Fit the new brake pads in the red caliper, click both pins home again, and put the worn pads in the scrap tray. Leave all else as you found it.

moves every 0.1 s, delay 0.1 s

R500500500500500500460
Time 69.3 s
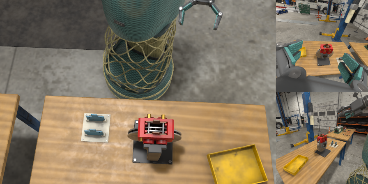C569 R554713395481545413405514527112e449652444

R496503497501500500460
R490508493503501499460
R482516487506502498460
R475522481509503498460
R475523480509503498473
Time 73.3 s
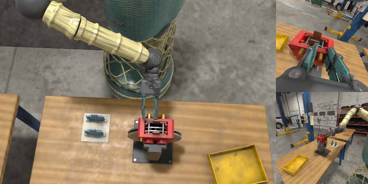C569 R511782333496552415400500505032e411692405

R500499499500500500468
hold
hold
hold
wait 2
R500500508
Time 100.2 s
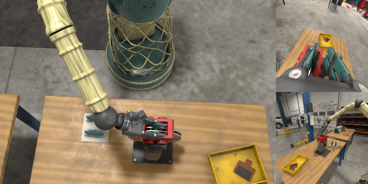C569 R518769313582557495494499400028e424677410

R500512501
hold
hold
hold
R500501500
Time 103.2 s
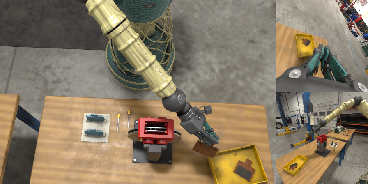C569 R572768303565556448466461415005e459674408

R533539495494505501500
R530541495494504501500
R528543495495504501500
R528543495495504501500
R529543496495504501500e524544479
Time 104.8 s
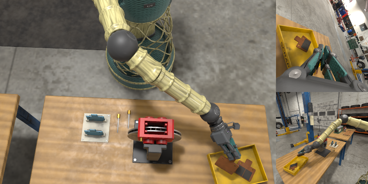C569 R606816296551547428455443431005e485724382

R507519500
R506524501
R504525501
R502525500499500500500
R500520500
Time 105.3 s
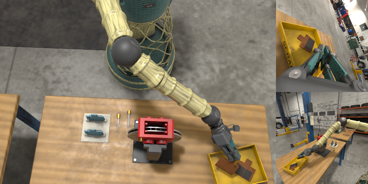C569 R609827296551547428455443431005e489734380

R499515501
R499508501
R500504500500500500514
hold
R500500501
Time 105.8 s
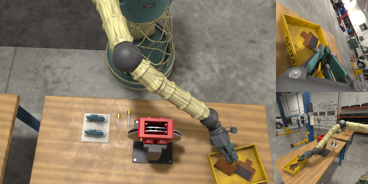C569 R609835296551547428455443431010e489741379

hold
hold
hold
R505496507
R508491515
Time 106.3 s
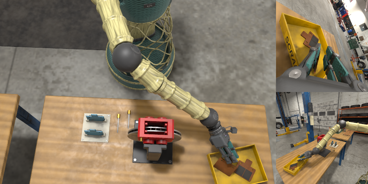C569 R610835296551547428455443431020e489741379

R506482521
R500474523500500500534e497469507
R489467524501501500500e489462507
R478464525501504498500e477462505
R468472528503508495500
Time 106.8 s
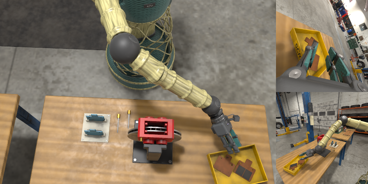C569 R608822308550547427454443432049e487728382

R461484530504513493500
R458492530505515492500
R458494530505516491500
R457495530505516491500
R457496531505516491500
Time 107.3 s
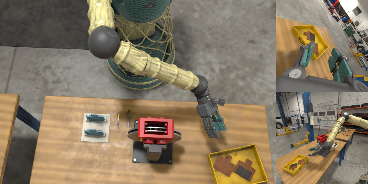C569 R587814325538546420431457443054e469717381

R457497531505517491500
R457496530505517492500e478494501
R455496529505516492500
R454495529505514492500
R451497527505513492500
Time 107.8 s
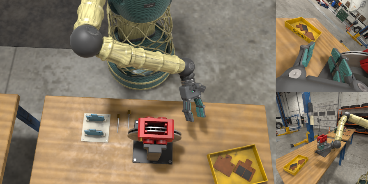C569 R563811342521548415411474463054e454715381

R450497524505511492500
R450497521505508493500
R449497518505505494500
R448498515504502495500
R447499511504499495500
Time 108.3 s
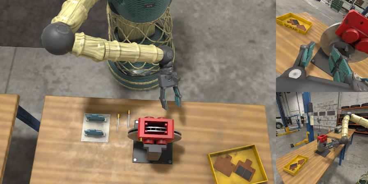C569 R535809355516553417404490475054e429715384

R447499507504496496500e428502524
R447499503503493497500e433487534
R450500500503490498500e441474542
R453499498502488498500e443477546
R455499495502487499500
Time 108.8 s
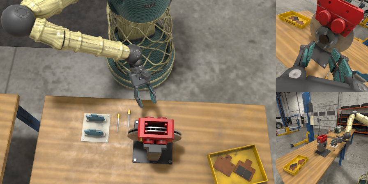C569 R507808357531556423408498462054e392710400

R455501492502485500500
R457501490501483500500
R459501489500482500500e450509548
R460500489500482500500
R460501488501482501500
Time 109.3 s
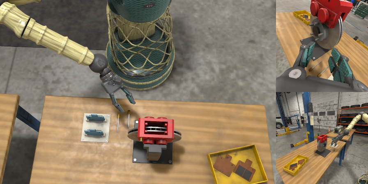C569 R483809353553557437424499435054e359714427

R460501487501481501500
R461501486500481500500
R461502486500481500500
R461504486501482501500
R464505484501482501500
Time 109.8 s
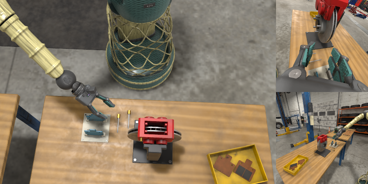C569 R460810346572556460452500412054e352709442

R466506481500481501500e504505489
R468510479500481501500
R472514475500482501500
R480515475500484500500
R488513479500488500500
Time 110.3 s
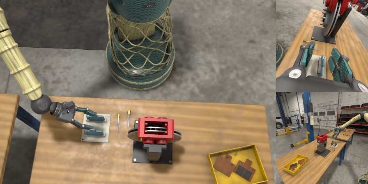C569 R441815335581557488486499401054e355712434

R494509486500493500500
R498503494500497500500
hold
hold
hold
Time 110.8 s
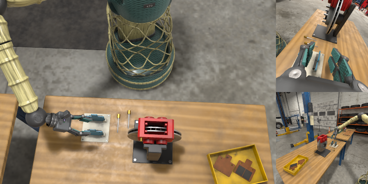C569 R438818330582557496496500400054e359717425

hold
R504506500500500501472
R508513500500501501500
R509518500
R507519500
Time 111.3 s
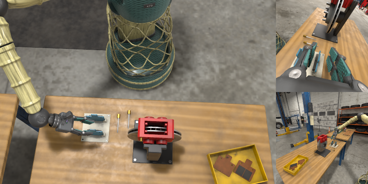C569 R441822329581558496495500400031e360718424

R504517500
R503514500
R501508500
hold
hold
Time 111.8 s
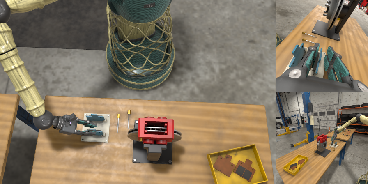C569 R442830329582558496495500400026e361722420

R501499501500500500474
hold
hold
hold
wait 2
R501493501
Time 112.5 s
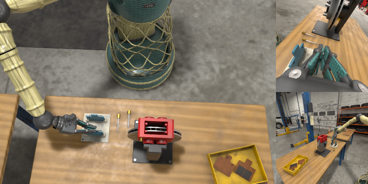C569 R442830329582558495495500400005e361722420

R501486501
R501476501e498489508
R501468501
R506461499
R513455496
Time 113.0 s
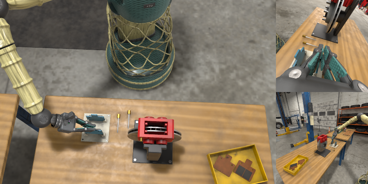C569 R442821329581558495494500400005e360717423

R520454493
R525454492
R527455492e515478500
R527455492
R527455492
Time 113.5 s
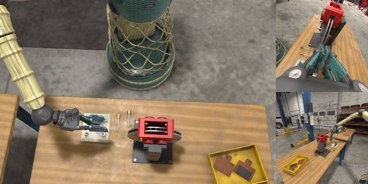C569 R453797325581558496495500400005e367703425

R527455492
R527455491
R528455491
R528457492e519482499
R529457492e519483498
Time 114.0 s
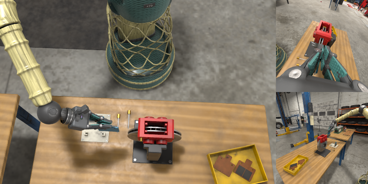C569 R468772320581558496495500400005e379690425

R532459492
R537464492
R543473494
R547482495
R549492497
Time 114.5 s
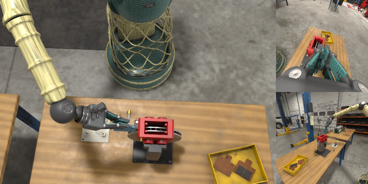C569 R487752315581558496495500400005e393681422

R549499498
R543504499
R536504500
R526506500e513505490
R518505500
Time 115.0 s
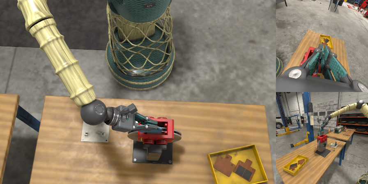C569 R512752314581558496495500400005e408678415

R509503500
hold
R500499501
hold
hold
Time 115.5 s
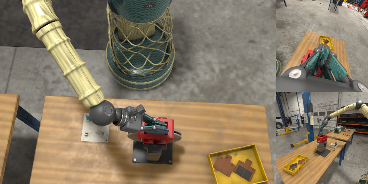C569 R517754314581558495494500400005e411680413

hold
R499500501500499500500
R499502501
R499506500
R500507500500500499500
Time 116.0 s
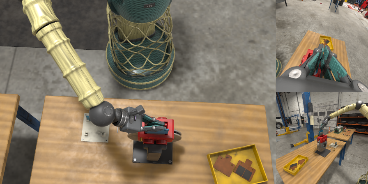C569 R517755314581558496495500400005e411680412

R500507501
R500507501
R500504501
hold
hold
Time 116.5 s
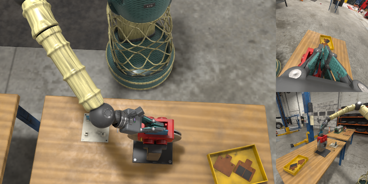C569 R517759313582557496495500400005e409682411

R500508500
R500519500
R500527500
R500529500
R500524500
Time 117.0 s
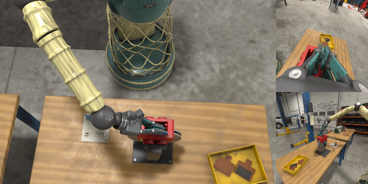C569 R517766313582557496495500400005e409685408

R500516501
R500508501
hold
hold
hold
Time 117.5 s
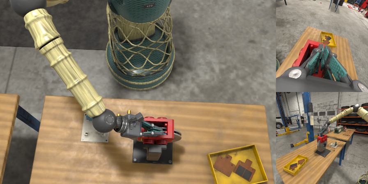C569 R517775313582557496495500400005e408689405

R501500501500500500516
hold
hold
R500500500
R500495500
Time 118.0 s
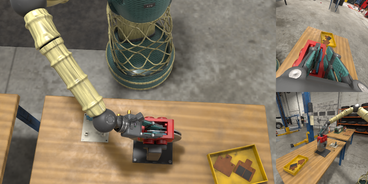C569 R517775313582557496495500400022e408689405

R500485500
R494478504500500501532
R483476509
R470482514500500501500
R458493519500500502500
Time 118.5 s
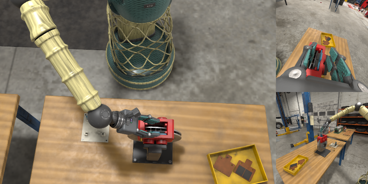C569 R512766316581558496495500400053e407685410

R453503522e465495525
R452507522500499503500e464499524
R452512522e468501523
R454517521501500503500e470502522
R456523520501500503500e472506518
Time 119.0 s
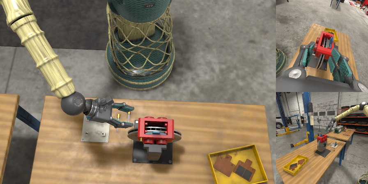C569 R485769328579561496495499400054e389682424

R459528519
R461534517500499502500
R464537516500499503500
R467539515
R470541515501500502500
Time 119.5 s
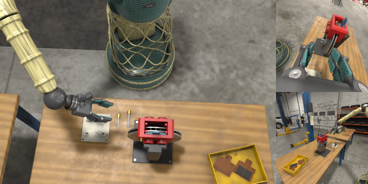C569 R464786338577564496495499400054e374688432

R470542514500500502500
R470542514500500502500e481520503
R470540513500500502500e482520503
R471538513500500502500e484519503
R476533511e488516502
